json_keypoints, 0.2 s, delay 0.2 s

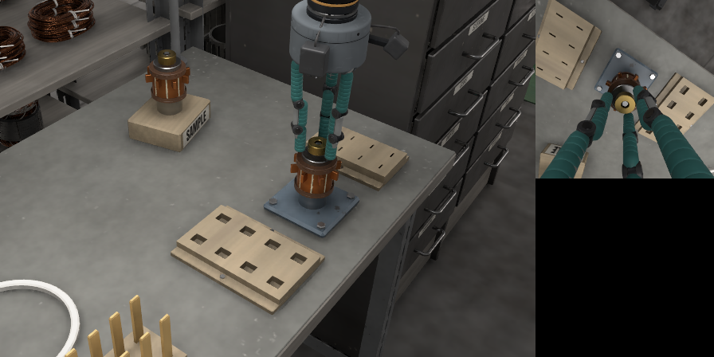R 564 108 123, 0 -1 -100, -93 36 0, 37. Camera 247 849 689, 37 -69 -62, -86 -50 4
{"arm": {"points": [564.0, 109.3, 243.1, 590.3, 97.9, 123.2, 537.6, 118.5, 123.0]}}

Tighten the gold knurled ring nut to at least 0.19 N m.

{"arm": {"points": [564.4, 108.3, 243.0, 588.0, 122.7, 122.9, 539.9, 92.7, 123.2]}}
